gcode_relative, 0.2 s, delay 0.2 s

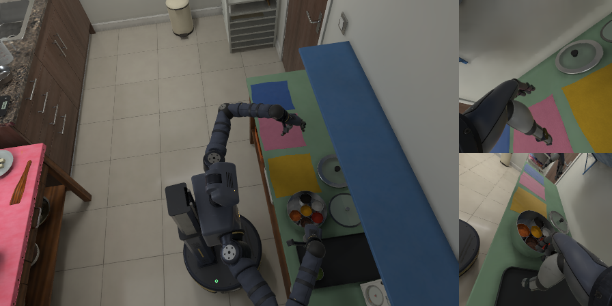R 411 -204 898, 0 1 -100, 41 91 0, 49, tips 15 3 125, 15 90 126, 6 44 74, -10 40 66, -21 39 60. L 530 340 953, 0 0 -100, -100 0 0, 96, tips 15 12 123, 21 -106 124, 4 -106 125, -13 -107 122, -28 -104 102. Base. Camera 52 -527 2378, 7 50 -86, 97 -23 -6

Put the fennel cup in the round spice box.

T1 G91 G1 X0.1 Y-40.7 Z-0.2 A0.0 B0.3 C-7.9 S49.1
